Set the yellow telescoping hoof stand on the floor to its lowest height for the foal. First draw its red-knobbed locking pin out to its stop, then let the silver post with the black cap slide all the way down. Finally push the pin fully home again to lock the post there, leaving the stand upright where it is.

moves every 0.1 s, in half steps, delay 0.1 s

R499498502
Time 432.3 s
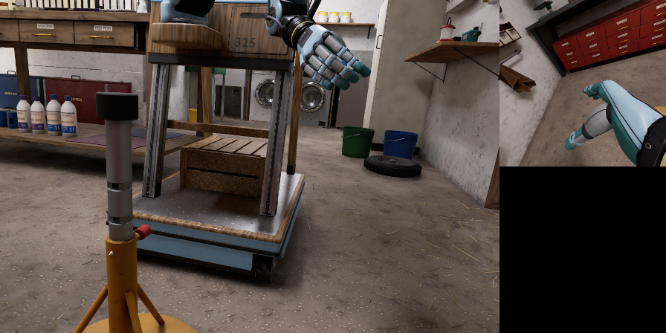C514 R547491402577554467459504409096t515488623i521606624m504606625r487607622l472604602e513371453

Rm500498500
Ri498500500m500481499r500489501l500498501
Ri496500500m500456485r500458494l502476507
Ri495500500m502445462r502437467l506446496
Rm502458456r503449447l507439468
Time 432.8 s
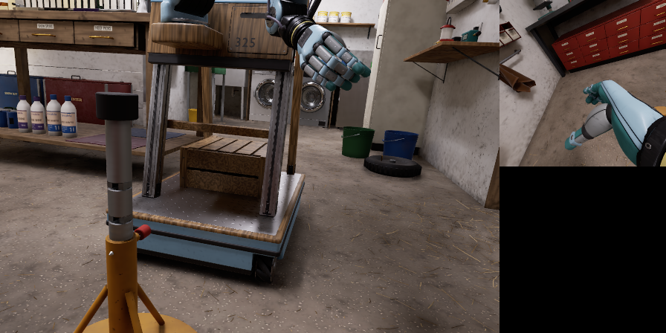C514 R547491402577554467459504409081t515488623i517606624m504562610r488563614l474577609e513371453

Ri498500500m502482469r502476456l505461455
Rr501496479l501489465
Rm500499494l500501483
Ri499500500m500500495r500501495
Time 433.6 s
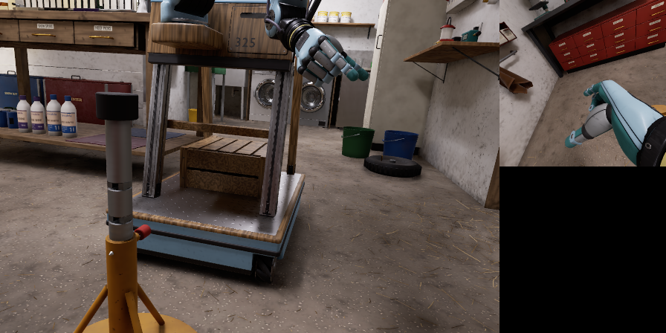C514 R544495402575555463453506412061t515495624i515598625m506544574r490540566l479539560e514374451

R403582516513542499500t500511500i500490500
R391586523513546499500t500511500i500494500e529572460
R387582528513548499500t500506500i500494500e526572463
R384578531515548500500t500506500i500495500e520572464
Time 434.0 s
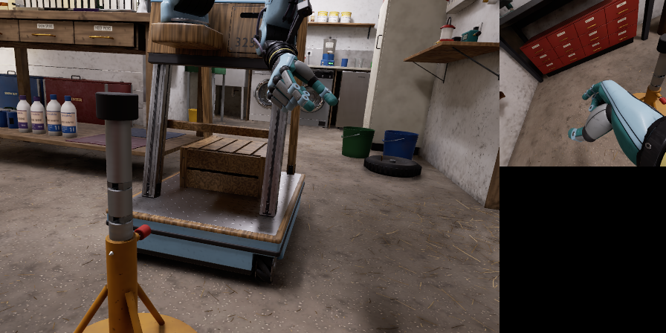C514 R526509404565557450433512427044t515507624i515588625m506544574r490540566l479539560e519385444

R383574535515548500500t500509500i500490500m500500499r500500499l500500499e507570456
R383572537515548500500t500501500i500498500m501500500r500499500e500570452
R380572539515548500500t500503500i500496500r500499500e496572451
R380570539515548500500t500498500i500503500r500500501e491572450
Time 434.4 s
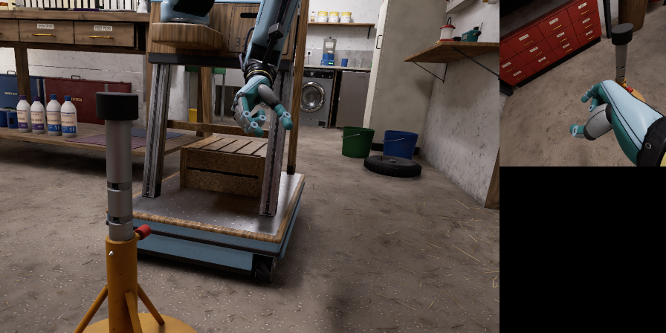C514 R506522409550562439416518449036t515511624i515581625m507544574r490540566l479539559e519397437

R380570541515548500500m499500500r500501500e481572445
R382568539515548500500m499500500
R382568539515548500500
R381568535515548500500
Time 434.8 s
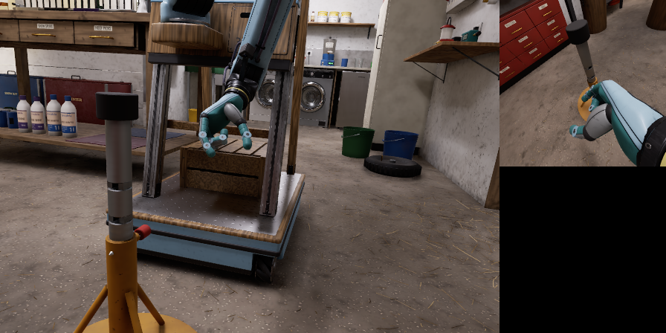C514 R486534415533567433406521475038t515511624i515583625m506544574r490540566l479539559e515409428

R382570533515548500500
R380572530515548500500
R386572524512546501500
R396570516512544501500
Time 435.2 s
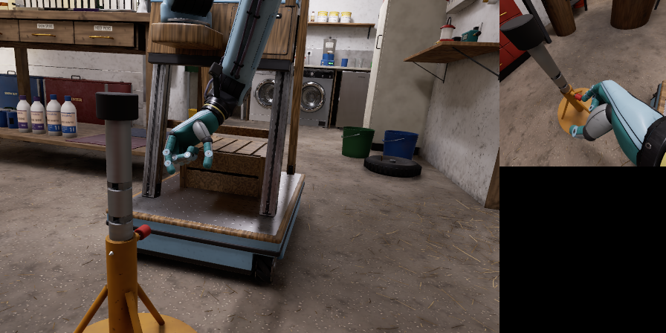C514 R466546420515572432403522503038t515511624i515583625m506544574r490540566l479539559e505421417

R414564504510538501500e438548459
R436556493511530499500e450532470
R458542485508522500500e464518480
R477530484506516500500e476508488
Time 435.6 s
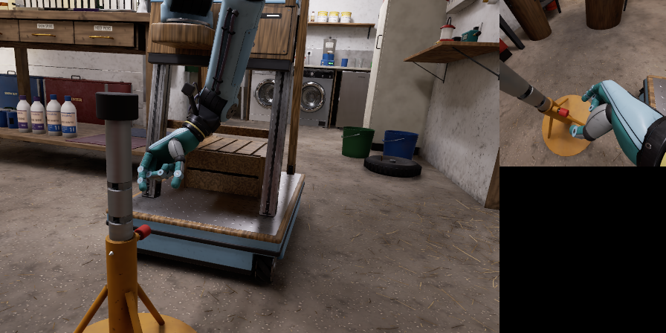C514 R453557420502576435405522522038t515511624i515583625m506544574r490540566l479539559e496428411

R489516487
hold
hold
hold
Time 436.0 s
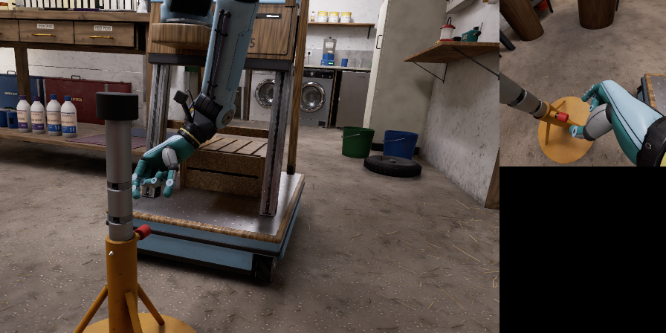C514 R452559418499577436406521527038t515511624i515583625m506544574r490540566l479539559e494429410

hold
hold
hold
R501496502
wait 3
R499508487t500502500i500498500
R501522473t500505500i500495500
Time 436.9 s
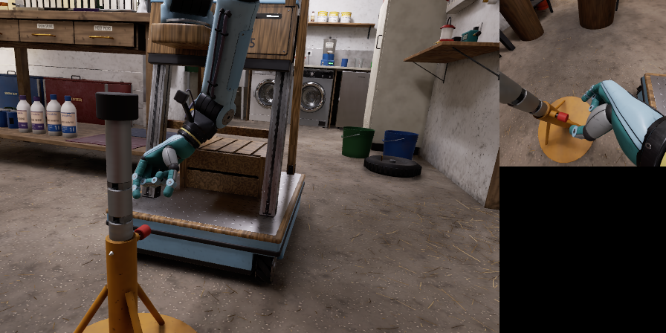C514 R452559418499577436406521526038t515511624i515583625m506544574r490540566l479539559e494429410

R499538458498498499500i500495500
R499548450t500504500i500495500
R499550450500496500500t500504500i500495500
R500548452i500495500
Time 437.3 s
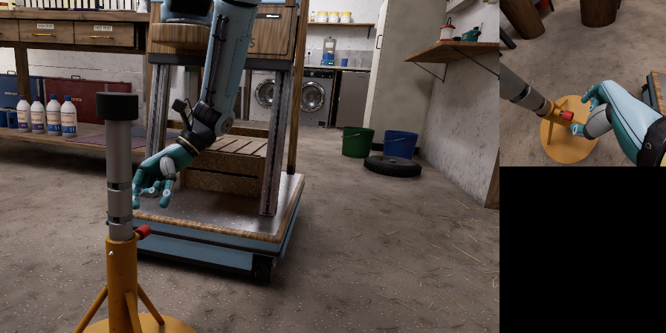C514 R452565411500576435406522526030t515516624i515578625m506544574r490540566l479539559e493434409

R500538463t500504500i500496500
R499528473t500504500i500496500
R500516484t500504500i500496500
R500510492t500504500i500496500
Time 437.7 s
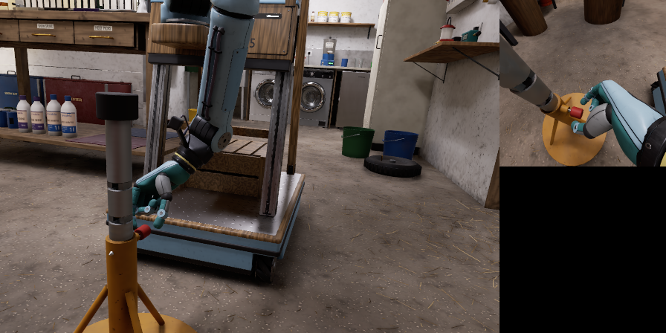C514 R452572405501577436405521525023t515520624i516573625m506544574r490540566l479539559e492438409

R501504496t500504500i500496500
Rt499504500i499496500
Rt499504500i499496500
Rt500504500i500495500
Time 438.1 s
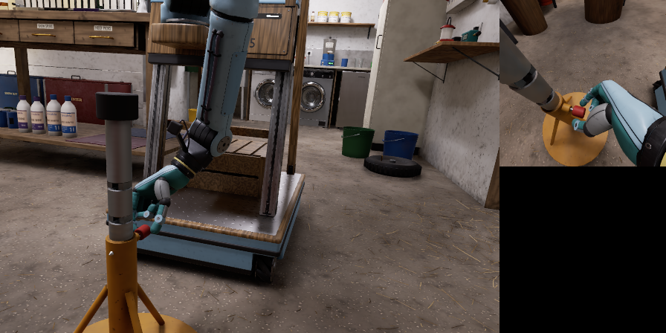C514 R452573404501577436405521525016t515525624i515568625m506544574r490540566l479539559e492438409

Rt500505500i500495500
Rt500505500i500499500
Rt500505500
Rt500504500
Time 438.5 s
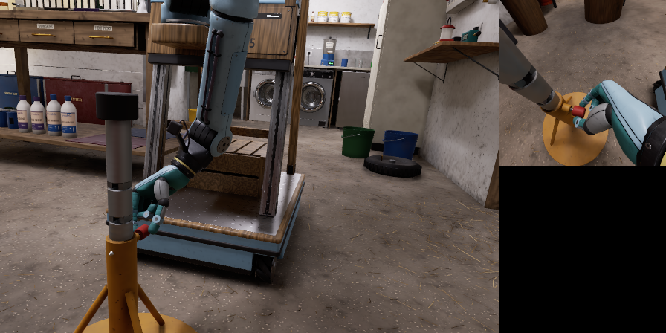C514 R452573404501577436405521525010t515530625i515567626m506544574r490540566l479539559e492438409

R499498502t501506498i501491498
R500498506t502519493i504477492m500500497r500500498l500500498
R502498515t504531486i506465485r500500497
R507496527t504535483i507463482m500500497l501500497
R510496540i506464482m500500497r500500497
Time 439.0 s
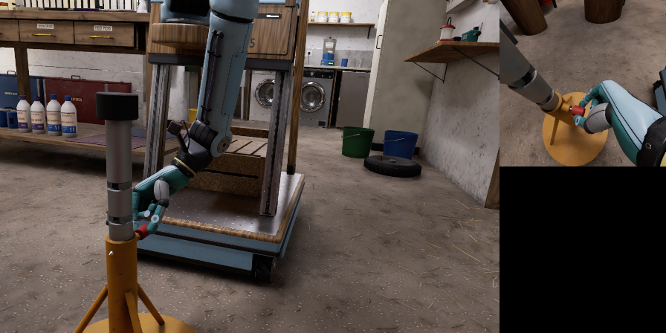C514 R452573405501577436405521525007t516532624i516564625m506544572r490540564l479539557e492439409

R514496556500500500500m500500497r500500497l501501498
R517496562m500500497l501501498
R516496564m500500497r500500497l500500498e529518514
R515496562m500500497l500500498e526518513
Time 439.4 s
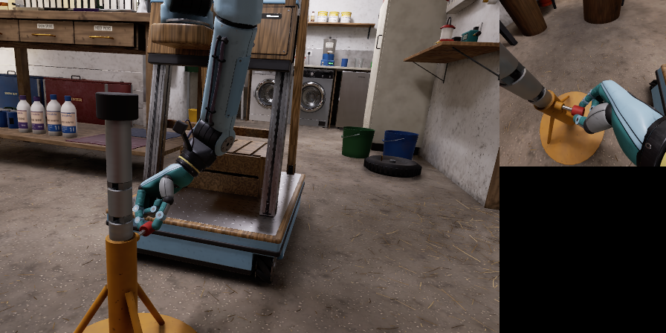C514 R454573411500576435405521524006t517533624i516564625m506544568r490540561l479540555e495441410

R512496555
R509496544m500500497r500501497l500501498
R507496535
R505496526
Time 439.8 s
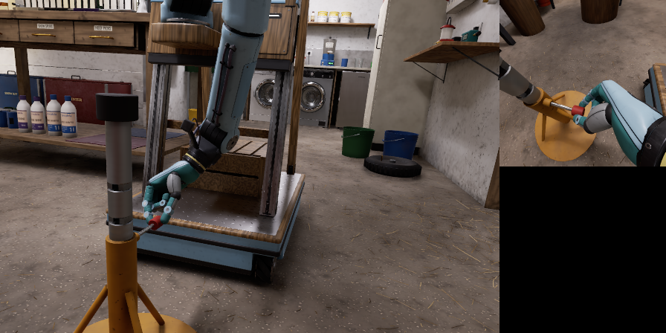C514 R456573418501576435405521524006t517533624i516564625m506544565r490541558l479540552e497443411

R505496522t502535483m500501498r499501499l500501499
hold
hold
R503496519t502535483r500502499
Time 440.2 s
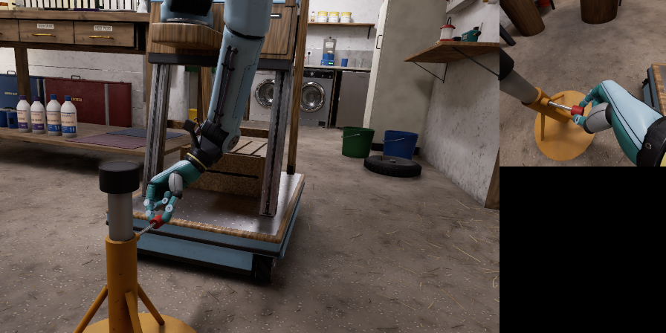C514 R456573419500576435405521524007t518533624i516564625m506545562r490542556l478542551e498444412

hold
hold
hold
R500502500
R497502487
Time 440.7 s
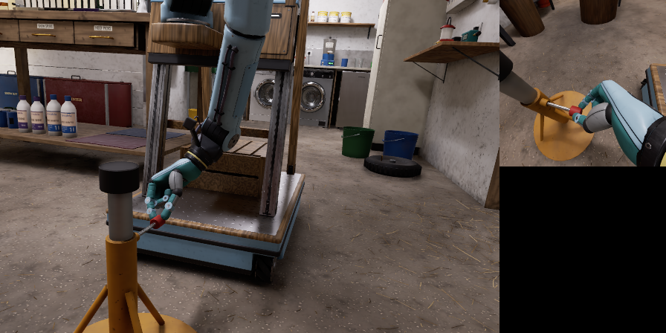C514 R456572420500576435405521524004t520535624i516561625m506545562r490543556l478542551e498443412

R492502469
R487504449
R483504431
R482504427
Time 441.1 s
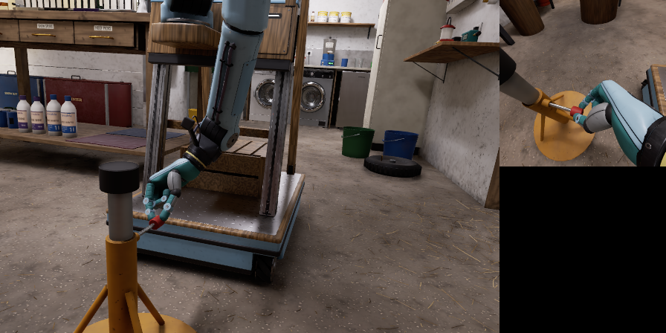C514 R455572416500577436405521525003t518535624i515561625m506545562r490543556l478542551e495441410

R484504434
R487504441
R490504452e489492495
R493504463e496498499
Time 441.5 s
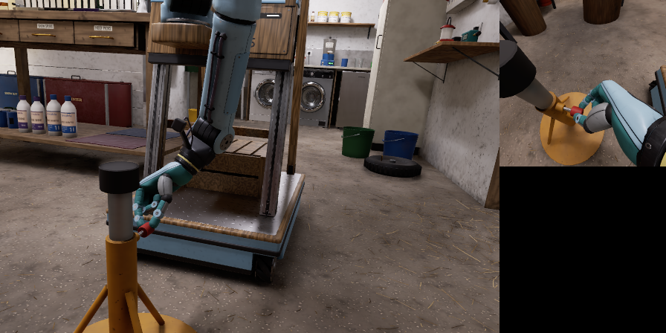C514 R452572407500577436405521525003t518535623i515562625m506545562r490543556l478542551e492438409

R495506472
hold
hold
R497508481
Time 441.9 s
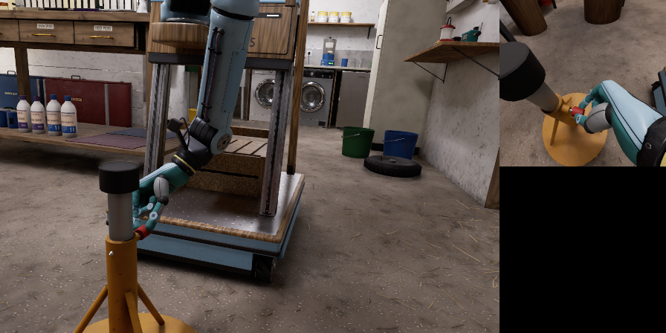C514 R452571405500577436406521525003t515535623i516561625m506545562r490543556l478542551e492437409

hold
R499508481
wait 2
R500508492t502517494i503483494
R502508501t501500500i500499500
R504508501t500499500i500501500
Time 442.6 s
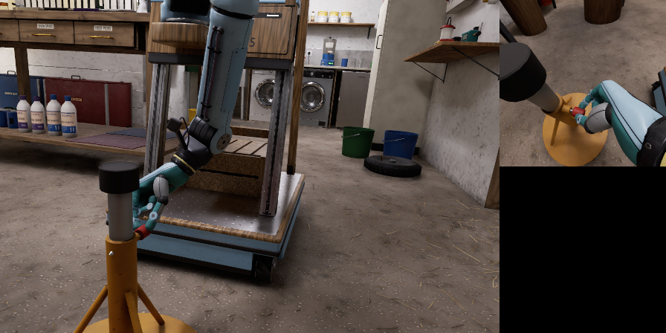C514 R452571405500577436406521525003t514535623i515561625m506545562r490543556l478542551e492437409

R504508501
R504504501t499500500
R503498505t499500500i500499500
R500488515t499496500i500503500m500500501
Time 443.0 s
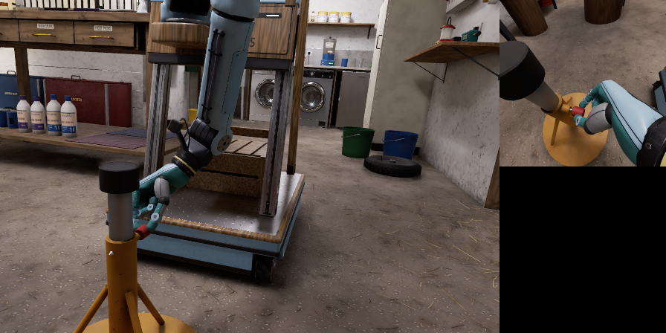C514 R452572405500576435405521525007t515532624i515564625m506545562r490543556l478542551e492438409

R502474525t499489500i500509500m500500502r500499502l500499501
R501454544t500484500i500515500m500498507r500498506l501498505
R501436560t500486500i499514500m500499508r500498504l500498504
R500420577t501488500i500512500m500499508r500498506l501498504
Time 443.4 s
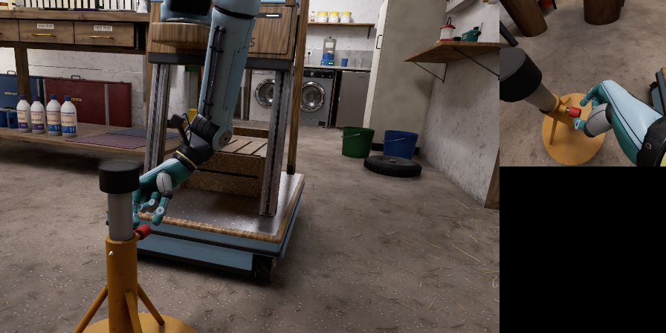C514 R452567410500577436405521525024t515520624i515576625m506544567r490541559l478540554e493434410

R502410585t501490501i500510500m500500505r500499505l501498503
R504410586t500489500i500510500m500500503l501499503e525448517
R503418582t500489500i500510500
R503434567t500489500i500511500m500500501r500500501
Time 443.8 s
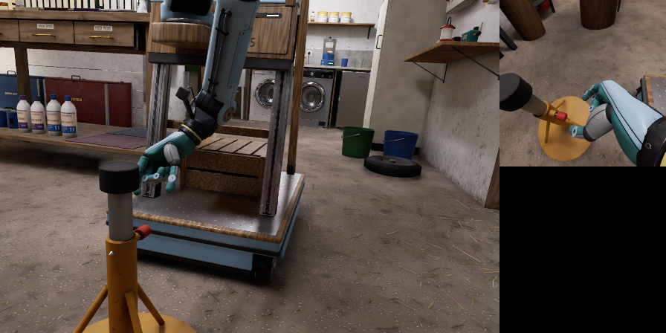C514 R453554423501577436405521525044t515507624i515589625m506543573r490540565l479538558e496425412

R501450550t500488500i500510500r500500501l500501501
R501470529t500489500i500510499
Rt500490499i500507499
Rl500500501
